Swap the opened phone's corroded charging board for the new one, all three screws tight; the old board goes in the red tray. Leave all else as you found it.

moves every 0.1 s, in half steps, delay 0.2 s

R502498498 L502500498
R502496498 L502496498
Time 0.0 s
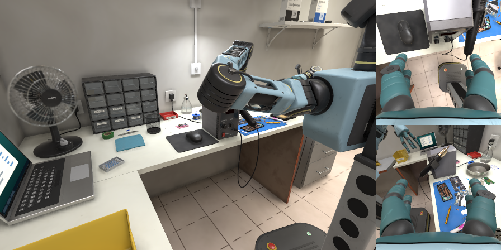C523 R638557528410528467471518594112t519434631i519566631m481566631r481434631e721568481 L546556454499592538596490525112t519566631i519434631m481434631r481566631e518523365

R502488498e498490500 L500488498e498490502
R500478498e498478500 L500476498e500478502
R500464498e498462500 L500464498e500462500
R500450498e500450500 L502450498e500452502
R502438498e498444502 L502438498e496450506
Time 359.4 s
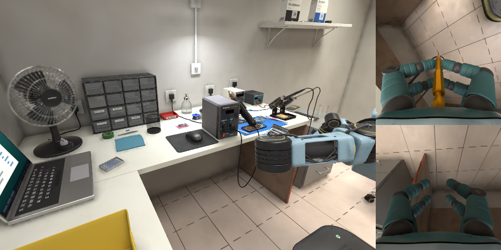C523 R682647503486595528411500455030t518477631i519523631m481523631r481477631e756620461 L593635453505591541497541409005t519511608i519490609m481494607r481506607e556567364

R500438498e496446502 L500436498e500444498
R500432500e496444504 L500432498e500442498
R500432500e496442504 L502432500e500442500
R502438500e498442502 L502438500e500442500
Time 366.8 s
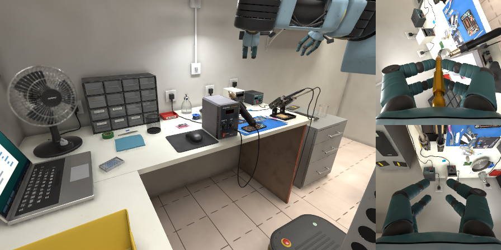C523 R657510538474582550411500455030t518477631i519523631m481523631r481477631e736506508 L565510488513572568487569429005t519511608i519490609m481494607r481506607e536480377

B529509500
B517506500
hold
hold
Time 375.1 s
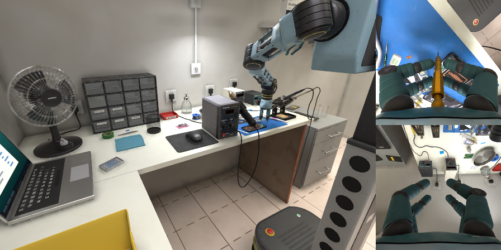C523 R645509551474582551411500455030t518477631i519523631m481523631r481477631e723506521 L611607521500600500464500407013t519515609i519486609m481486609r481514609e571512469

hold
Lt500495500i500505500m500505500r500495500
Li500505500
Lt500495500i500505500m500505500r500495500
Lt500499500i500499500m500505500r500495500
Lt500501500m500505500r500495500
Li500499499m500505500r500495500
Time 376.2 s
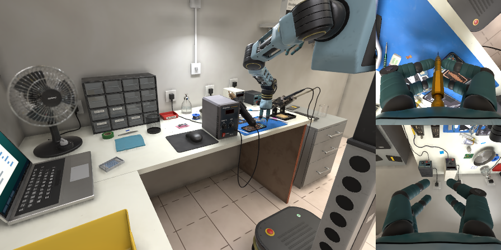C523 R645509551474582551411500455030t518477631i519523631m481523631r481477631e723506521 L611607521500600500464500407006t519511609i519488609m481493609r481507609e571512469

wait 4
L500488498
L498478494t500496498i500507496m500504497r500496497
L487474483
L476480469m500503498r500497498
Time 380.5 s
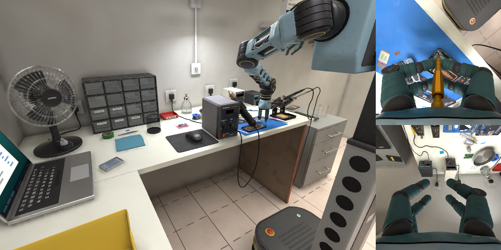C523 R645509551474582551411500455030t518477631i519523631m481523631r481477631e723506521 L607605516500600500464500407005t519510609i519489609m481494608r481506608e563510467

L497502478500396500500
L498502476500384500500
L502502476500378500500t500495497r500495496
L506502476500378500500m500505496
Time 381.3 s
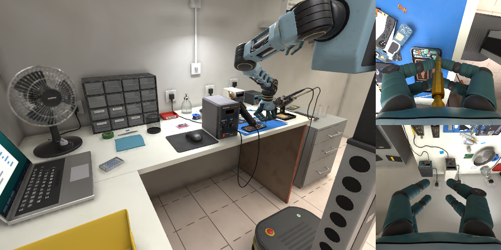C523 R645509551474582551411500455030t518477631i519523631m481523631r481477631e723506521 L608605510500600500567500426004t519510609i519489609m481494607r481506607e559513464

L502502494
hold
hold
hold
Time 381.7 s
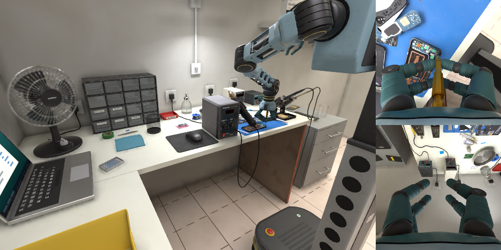C523 R645509551474582551411500455030t518477631i519523631m481523631r481477631e723506521 L609605509501600501581500441004t519510609i519489609m481494607r481506607e559514464

L506502496498454500500
L514502493498408500500
L522502493498370500500
L526502494500356500500
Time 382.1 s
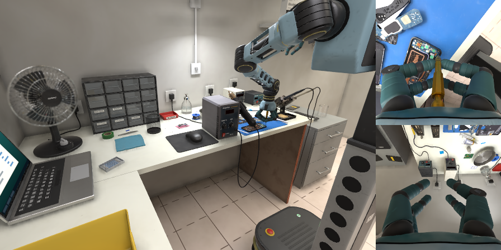C523 R645509551474582551411500455030t518477631i519523631m481523631r481477631e723506521 L610605509501600500590500457004t519510609i519489609m481494607r481506607e559514463

L526502498500350500500
L524502504500350500500
L523502511500348500500
L521502515500350500500
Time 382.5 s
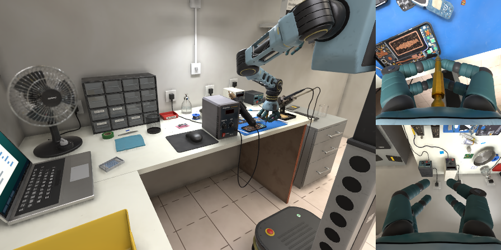C523 R645509551474582551411500455030t518477631i519523631m481523631r481477631e723506521 L614605509500600500594500534004t519510609i519489609m481494607r481506607e562518462

L515502517500348500500
L511502521500350500500
L506502524500348500500
L502502524500350500500
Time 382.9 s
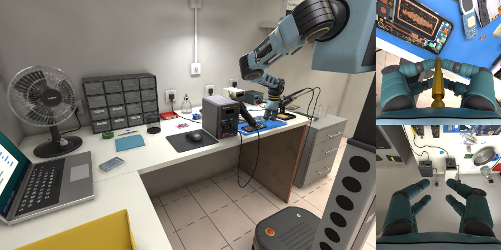C523 R645509551474582551411500455030t518477631i519523631m481523631r481477631e723506521 L617605512500600500540500592004t519510609i519489609m481494607r481506607e566523461

L495502522500350500500
L489502521500350500500
L485502519500348500500
L479502517500348500500
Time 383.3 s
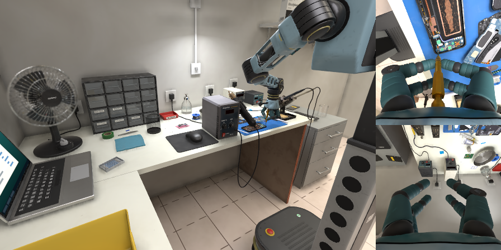C523 R645509551474582551411500455030t518477631i519523631m481523631r481477631e723506521 L617605516500600500461500592004t519510609i519489609m481494607r481506607e570526460

L477502512500348500500
L474502508500350500500
L472502502502350500500
L472502498502356500500
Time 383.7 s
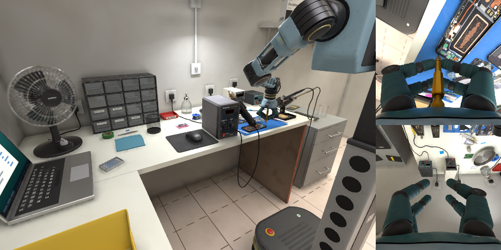C523 R645509551474582551411500455030t518477631i519523631m481523631r481477631e723506521 L614605518500600499410500543004t519510609i519489609m481494607r481506607e571528459

L480502495500394500500
L488502497500438500500
L494502496
hold
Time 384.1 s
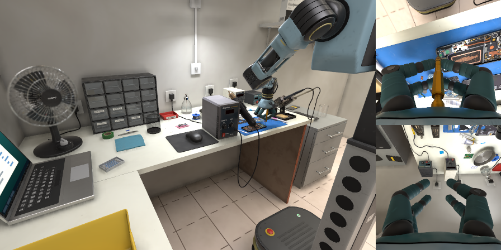C523 R645509551474582551411500455030t518477631i519523631m481523631r481477631e723506521 L611605519501600500404500471004t519510609i519489609m481494607r481506607e571531456

hold
hold
L500498498
hold
hold
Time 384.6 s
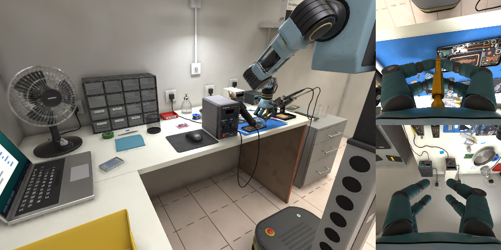C523 R645509551474582551411500455030t518477631i519523631m481523631r481477631e723506521 L610605519500600500405500468004t519510609i519489609m481494607r481506607e571531456

hold
L500500498500502500500t500497498i500505497m500503498r500497498
L498502496t500499500i500501500m500501500r500499500
L498502496500504500500t500502500i500498500m500498500r500502500
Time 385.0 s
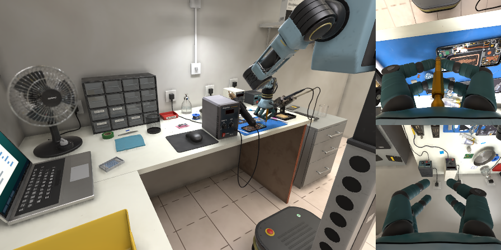C523 R645510551474582551411500455030t518477631i519523631m481523631r481477631e723506521 L610605519500600500405500468004t519510609i519489609m481494607r481506607e571531456

L500502496502512500500t500504500i500496500m500496500r500504500
L508502497502550500500t500504499i500496499m500495499r500505499
L516502499502596500500t500503500m500497500r500503500
L524502496500632500500t500501500i500500499m500496500r500504500
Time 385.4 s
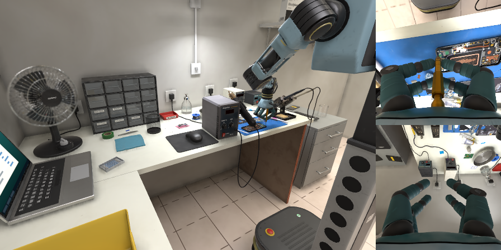C523 R645509551474582551411500455030t518477631i519523631m481523631r481477631e723506521 L611605519500600500404500472010t519513609i519487609m481491608r481508608e571531456

L526502494500650500500i500501500m500497501r500504501
L525502488500658500500m500497501
L521502483502660500500m500498501
L517502477502660500500
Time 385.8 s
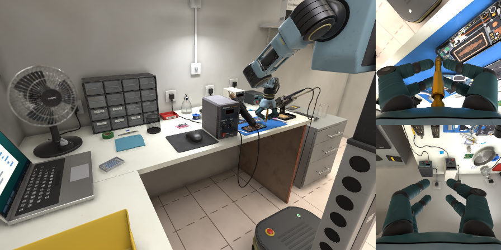C523 R645509551474582551411500455030t518477631i519523631m481523631r481477631e723506521 L614605518500600500408500538013t519514609i519485608m481487608r481513608e571528459

L512502473500660500500r500501501
L506502470500660500500
L502502470500660500500
L496502468500660500500
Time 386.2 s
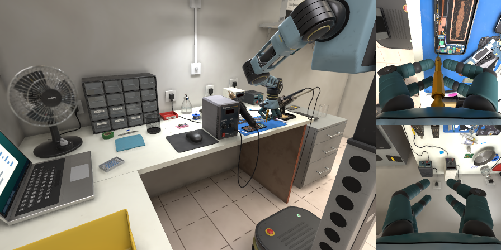C523 R645509551474582551411500455030t518477631i519523631m481523631r481477631e723506521 L617605516500600500460500591012t519514609i519486609m481486609r481514608e570525461

L490502471500658500500
L482502473500658500500
L478502477498660500500
L475502482498660500500
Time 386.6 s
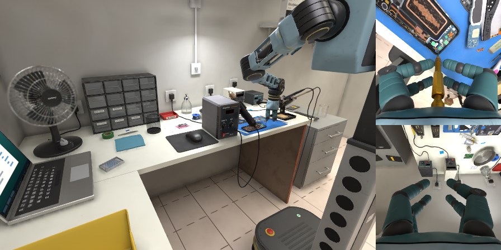C523 R645509551474582551411500455030t518477631i519523631m481523631r481477631e723506521 L617605511500600501553500585012t519514609i519486609m481486609r481514609e565521462

L473502488498652500500
L479502491498612500500
hold
hold
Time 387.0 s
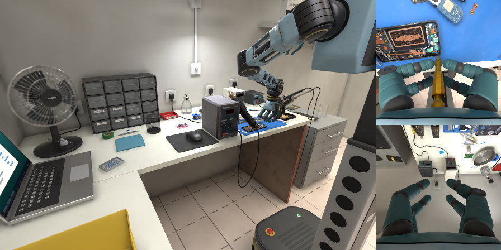C523 R645509551474582551411500455030t518477631i519523631m481523631r481477631e723506521 L614605509500600501597500526012t519514609i519486609m481486609r481514609e562517463

L498502496500508498500
hold
L498502498
hold
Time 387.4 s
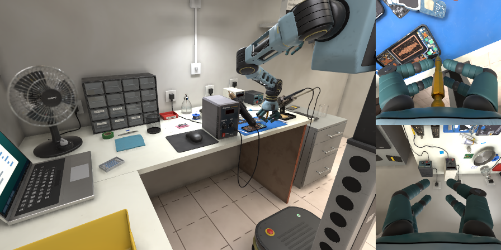C523 R645509551474582551411500455030t518477631i519523631m481523631r481477631e723506521 L612605509500600500600500498012t519514609i519486609m481486609r481514609e561516463

Lt500495500i500505500m500505500r500495500
hold
L500502496500498500500t500495500r500495500
L500502496500496500500t500501500i500499500m500505500r500495500
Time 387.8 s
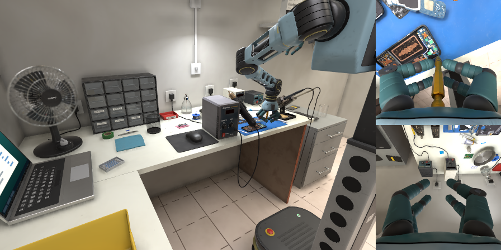C523 R645509551474582551411500455030t518477631i519523631m481523631r481477631e723506521 L612605509500600500600500498007t519512609i519488609m481489609r481512609e560516463

Lm500505501r500495500
L500502498498496500500r500495500
L504502498498470500500t500497499i500503499m500500499r500499499
L512502501500426500500t500495497i500506496m500503496r500497496
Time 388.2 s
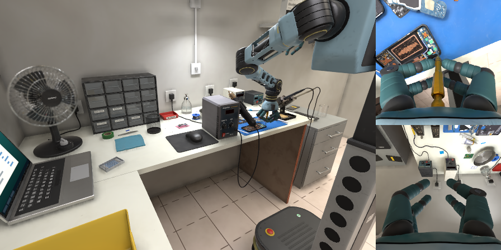C523 R645509551474582551411500455030t518477631i519523631m481523631r481477631e723506521 L612605509500600500600500500009t519512609i519487609m481493610r481507610e560516463

L518502505500382500500t500493496i500509495m500506494r500494494
L523502509500356500500
L521502513500346500500i500508495
L517502517500342500500
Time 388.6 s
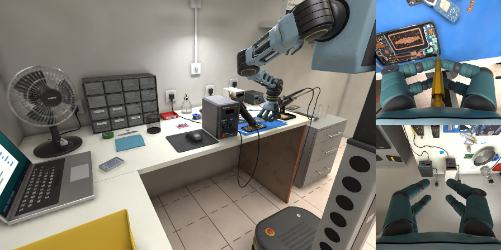C523 R645509551474582551411500455030t518477631i519523631m481523631r481477631e723506521 L614605509500600500592500538005t519510609i519489609m481494608r481506608e562518463

L513502521500342500500i500508495
L508502524500340500500
L502502524500340500500
L496502524500340500500
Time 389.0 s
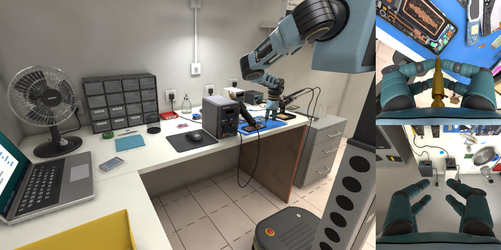C523 R645509551474582551411500455030t518477631i519523631m481523631r481477631e723506521 L617605512500600500532500595004t519510609i519489609m481494607r481506608e566522462

L489502523500340500500
L485502521502340500500
L479502515502340500500
L475502512502340500500
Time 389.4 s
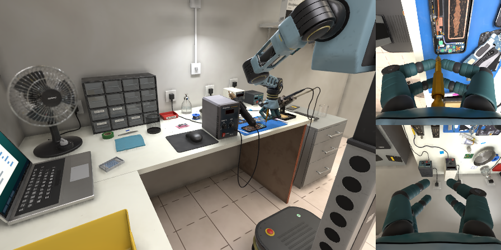C523 R645509551474582551411500455030t518477631i519523631m481523631r481477631e723506521 L616605517500600499440500580004t519510609i519489609m481494607r481506608e570526460

L472502506500340500500
L470502502500340500500
L476502498500366500500
L484502497500412500500
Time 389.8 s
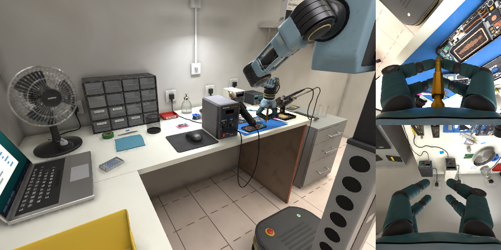C523 R645509551474582551411500455030t518477631i519523631m481523631r481477631e723506521 L612605519500600500400500506004t519510609i519489609m481494607r481506608e571529458

L492502497
hold
hold
hold
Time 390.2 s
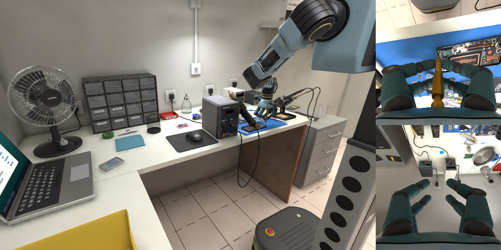C523 R645509551474582551411500455030t518477631i519523631m481523631r481477631e723506521 L611605519500600499405500469004t519510609i519489609m481494607r481506608e571530456

L498500498
L500498498502508500500t500496498i500507496m500504497
L506496498502546500500i500506496r500496497
L514494499502590500500m500503498
L522492497502626500500r500497498
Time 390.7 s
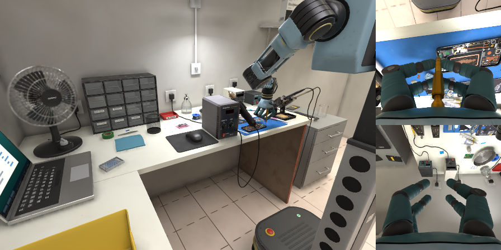C523 R645509551474582551411500455030t518477631i519523631m481523631r481477631e723506521 L611605519500600500405500470005t519510609i519489609m481494608r481506608e570530456

L524490494500644500500t500497498i500506496
L523490488500650500500
L519490487500652500500m500503498
L513492483500652500500
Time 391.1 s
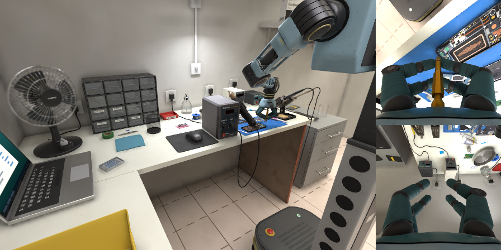C523 R645509551474582551411500455030t518477631i519523631m481523631r481477631e723506521 L614604518500600500406500534005t519510609i519489609m481494608r481506608e570527459

L507494482500652500500i500505496
L501496480500652500500
L495496480500652500500
L487498479500650500500
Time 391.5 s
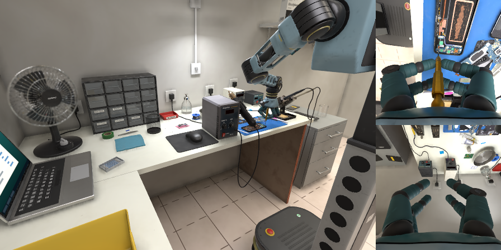C523 R645509551474582551411500455030t518477631i519523631m481523631r481477631e723506521 L616603516500600500463500593005t519510609i519489609m481494608r481506608e568523461

L481498481500650500500
L477498483500652500500
L471498486500652500500
L469498490500652500500
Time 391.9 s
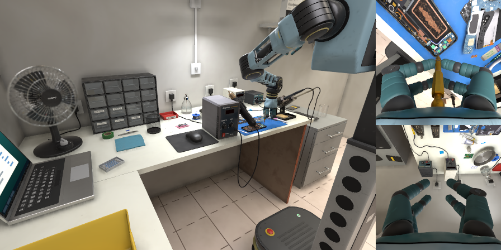C523 R645509551474582551411500455030t518477631i519523631m481523631r481477631e723506521 L614603514500600500543500590005t519510609i519489609m481494608r481506608e564520462

L465500492500652500500
L464500498500652500500
L462498502500652500500
L462498508500652500500
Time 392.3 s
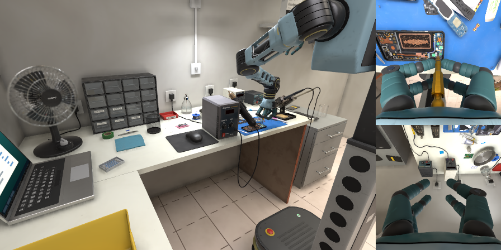C523 R645509551474582551411500455030t518477631i519523631m481523631r481477631e723506521 L609603512500600500596500529005t519510609i519489609m481494608r481506608e560515463

L463498514500652500500
L467500518500650500500
L473502520500650500500
L481502521500650500500
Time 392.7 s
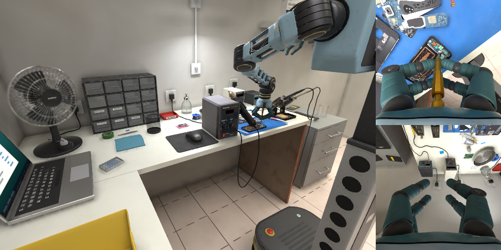C523 R645509551474582551411500455030t518477631i519523631m481523631r481477631e723506521 L604603514500600500586500449005t519510609i519489609m481494608r481506608e558512464

L487502523500652500500
L494502524500652500500
L497502522500644500500
L501502516502606500500
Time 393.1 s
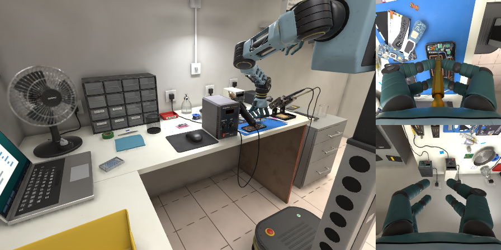C523 R645509551474582551411500455030t518477631i519523631m481523631r481477631e723506521 L601604518500600500521500402005t519510609i519489609m481494608r481506608e560510466

L501502508502562500500
hold
hold
hold
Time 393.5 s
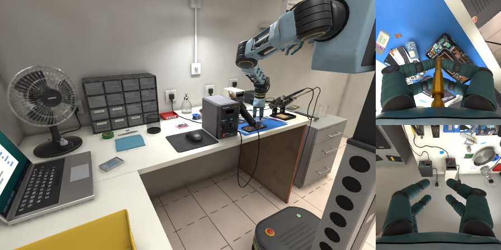C523 R645510551474582551411500455030t518477631i519523631m481523631r481477631e723506521 L601604521500600500465500406005t519510609i519489609m481494608r481506608e562510467

hold
L500498498
hold
L502498496
L504500496
L504502494
hold
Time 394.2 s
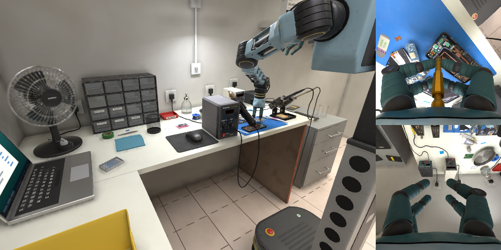C523 R645509551474582551411500455030t518477631i519523631m481523631r481477631e723506521 L601604521500600500464500407005t519510609i519489609m481494608r481506608e562510467

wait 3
L500500498
L500502498
L500504498
L500504496
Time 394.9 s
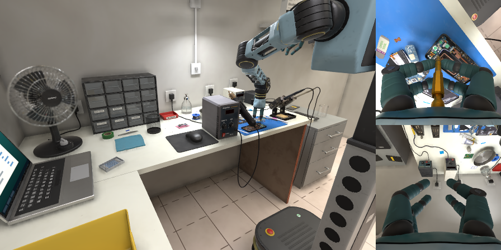C523 R645509551474582551411500455030t518477631i519523631m481523631r481477631e723506521 L601605520500600500464500407005t519510609i519489609m481494608r481506608e562510467

L500504496
hold
hold
L497502490500454500500i500506496
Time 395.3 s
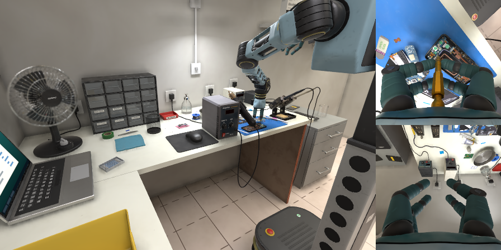C523 R645509551474582551411500455030t518477631i519523631m481523631r481477631e723506521 L601605520500600500464500407005t519510609i519489609m481494608r481506608e562510467

L497502480500408500500t500495497i500508494m500505496r500495496
L500502474500370500500r500494496
L502502472500354500500i500509494m500506496
L508502473500348500500
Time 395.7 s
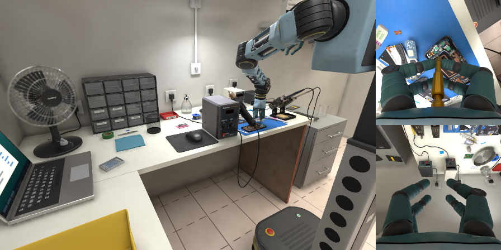C523 R645510551474582551411500455030t518477631i519523631m481523631r481477631e723506521 L601605518500600500499500400004t519510609i519489609m481494607r481506608e561511466

L512502475500346500500
L519502479500346500500
L521502481500348500500
L523502486500348500500
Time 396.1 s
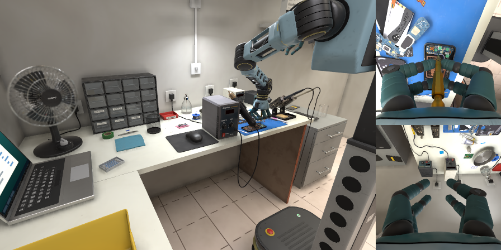C523 R645509551474582551411500455030t518477631i519523631m481523631r481477631e723506521 L602605515500600500566500425004t519510609i519490609m481494607r481506608e559512465

L525502490500348500500
L526502498500346500500
L526502502500346498500
L523502509500346498500
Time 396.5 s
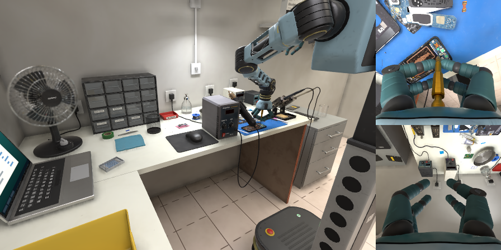C523 R645509551474582551411500455030t518477631i519523631m481523631r481477631e723506521 L606605513500600500600500497004t519510609i519490609m481494607r481506608e560515463

L521502513500346498500
L517502517500346500500
L513502519500346500500
L507502522500348500500
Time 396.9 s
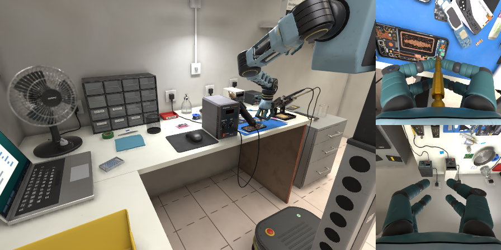C523 R645509551474582551411500455030t518477631i519523631m481523631r481477631e723506521 L610605516500600500561500579004t519510609i519489609m481494607r481506608e564519463

L501502522500348500500
L497502522500348500500
L491502523500346500500
L487502519500346500500
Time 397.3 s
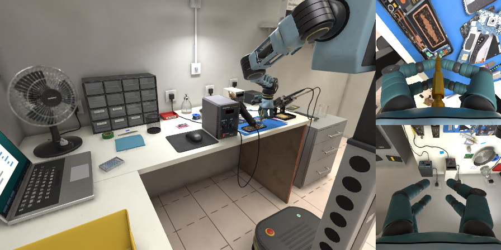C523 R645509551474582551411500455030t518477631i519523631m481523631r481477631e723506521 L611605519500600500483500599004t519510609i519490609m481494607r481506608e568522462

L481502517502346500500
L479502511502346500500
L474502508502346500500
L474502502500346500500
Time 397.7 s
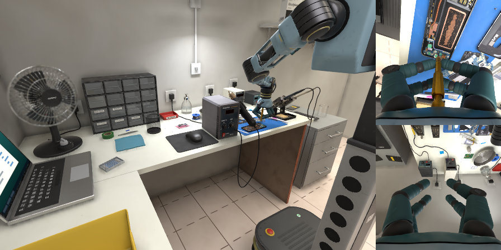C523 R645509551474582551411500455030t518477631i519523631m481523631r481477631e723506521 L609605523500600500416500554004t519510609i519490609m481494607r481506608e570524462

L474502498500354500500e499522480
L480502497500394500500
L488502497502438500500
hold
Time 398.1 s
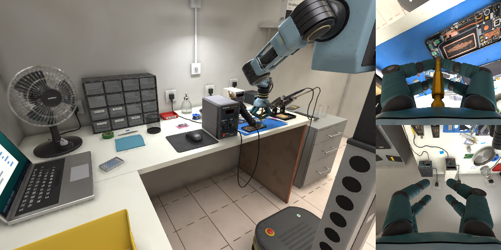C523 R645510551474582551411500455030t518477631i519523631m481523631r481477631e723506521 L605605523500600499402500479004t519510609i519490609m481494607r481506608e570527459

hold
hold
hold
L500498498500500500500
